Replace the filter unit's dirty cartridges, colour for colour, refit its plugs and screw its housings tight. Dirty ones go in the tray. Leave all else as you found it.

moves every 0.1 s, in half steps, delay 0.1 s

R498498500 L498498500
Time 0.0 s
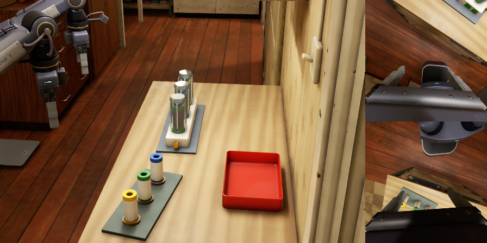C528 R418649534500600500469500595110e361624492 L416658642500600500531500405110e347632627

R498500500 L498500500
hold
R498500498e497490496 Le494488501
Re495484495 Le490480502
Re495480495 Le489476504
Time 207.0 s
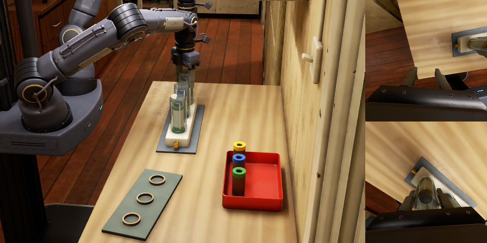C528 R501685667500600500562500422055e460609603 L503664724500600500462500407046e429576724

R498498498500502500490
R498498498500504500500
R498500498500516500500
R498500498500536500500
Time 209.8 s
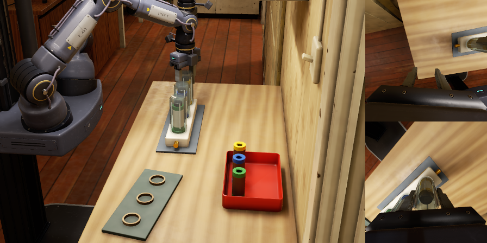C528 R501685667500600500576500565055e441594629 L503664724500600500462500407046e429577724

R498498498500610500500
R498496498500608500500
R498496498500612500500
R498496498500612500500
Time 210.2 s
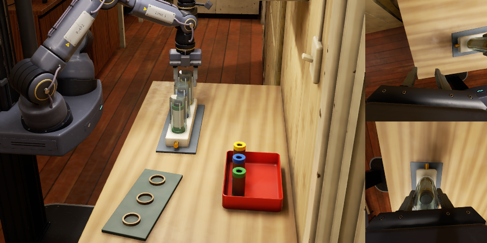C528 R501686667500600500600500490055e438594635 L503664724500600500462500407046e429577724

R498496498500612500500
R498496498500606500500
R498498498500582500500
R498498498500554500500
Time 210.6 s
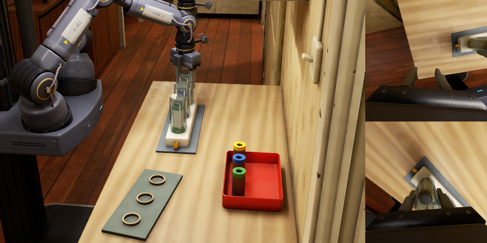C528 R501686667500600500565500424056e434596641 L503664724500600500462500407046e429577724

R498498498500532500500
hold
hold
R498500498500512500500e495508515
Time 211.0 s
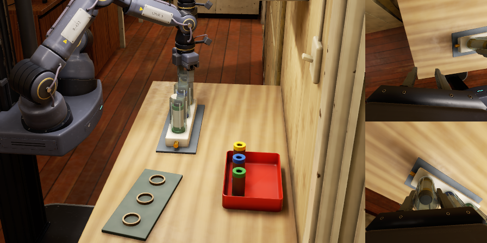C528 R501686667500600500551500414054e433596643 L503664724500600500462500407046e429577724

R498500498500520500500e489514529
R497500496500528500500e485520537
R497500496500534500500e479530549
R497500496500534500500e480532546
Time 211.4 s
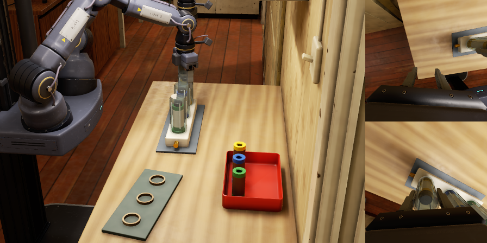C528 R501686667500600500543500410055e431598648 L503664724500600500462500407046e429576724

R498500498500526500500e486526535
R498500498500518500500
hold
hold
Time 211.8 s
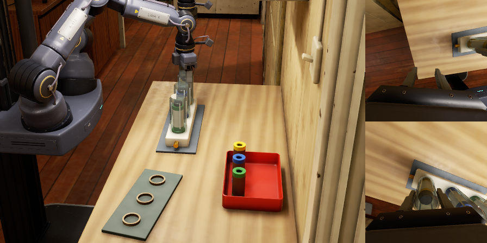C528 R501686667500600500533500406055e428602654 L503664724500600500462500407046e429576724

R497500496500510500517
hold
hold
hold
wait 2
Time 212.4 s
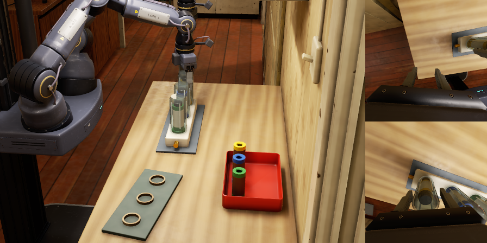C528 R501686667500600500531500405072e428602654 L503664724500600500462500407046e429576724

R498496500
R498486500
R498474498e496498501
R498454498e492494500
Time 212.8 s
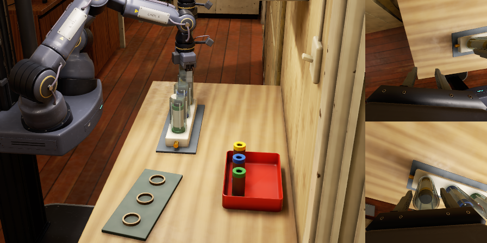C528 R501684667500600500529500404072e428602654 L503664724500600500462500407046e429576724

R498442498e490492500
R498446498500498500500e493490497
R498460498500496500500e495492495
R489468496500488500500
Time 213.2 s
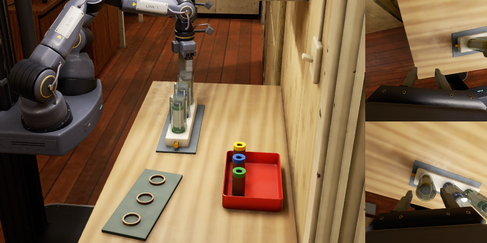C528 R501674667500600500530500405072e425600654 L503664724500600500462500407046e429576724

R476468492500480500518
R461468487500472500500
R448472483500466500500
R440474483500464500500
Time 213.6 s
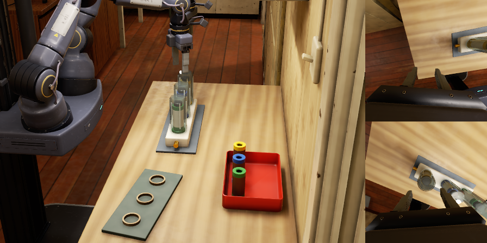C528 R496668666500600500545500411073e421595652 L503664724500600500462500407046e429576724

R437478481500466500500
R433480480500466500500
R431482480500466500500
R440486483500470500500
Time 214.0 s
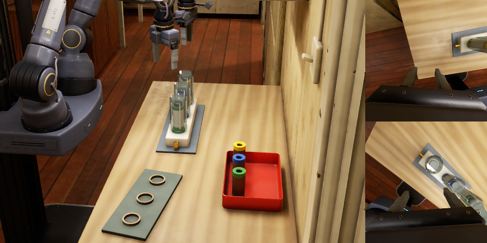C528 R482663662500600500566500425090e409586647 L503664724500600500462500407046e429576724

R448488483500474502500
R465492488500484502500
R480494494500492500500
hold
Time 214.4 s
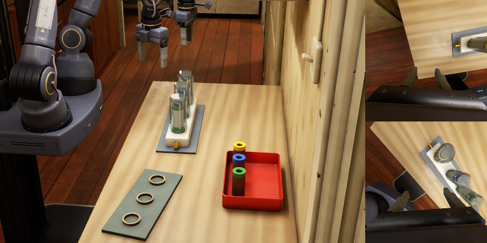C528 R473661659500600501578501437090e401580642 L503664724500600500462500407046e429577724

R496498499500498500500
R498498498
hold
hold
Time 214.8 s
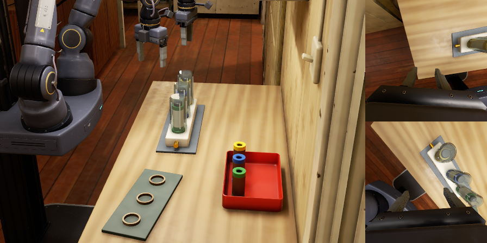C528 R473661659500600500578500438090e400580641 L503664724500600500462500407046e429577724

hold
hold
hold
hold
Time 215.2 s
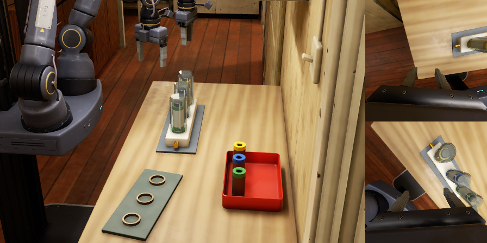C528 R473661659500600500578500438090e400580641 L503664724500600500462500407046e429577724

hold
hold
hold
hold
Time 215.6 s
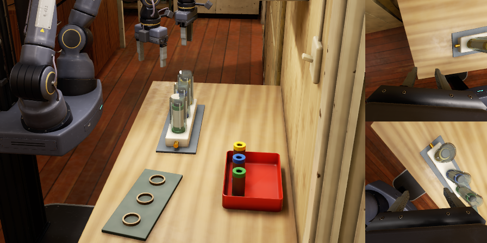C528 R473661659500600500578500438090e400580641 L503664724500600500462500407046e429577724

done
